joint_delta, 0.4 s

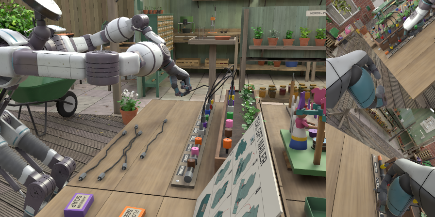R joints 124 12 -90 93 54 -64 28, 783 225 101, 28 -18 -95, 57 82 1, 0, tips 22 44 132, 27 70 134, 9 56 78. L joints 148 101 -93 117 91 -73 7, 565 556 236, -1 0 -100, -98 18 1, 10, tips 24 -37 133, 26 -80 135, 8 -54 93. Torso joints 287. Base. Camera 1030 -1326 499, -22 94 -28, 98 22 -1

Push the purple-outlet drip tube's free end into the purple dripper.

R553541465580381485458501t506527484i505476484m500500500 L499500499501499501501499t500500500i500500500m500500500 T501 B500500500
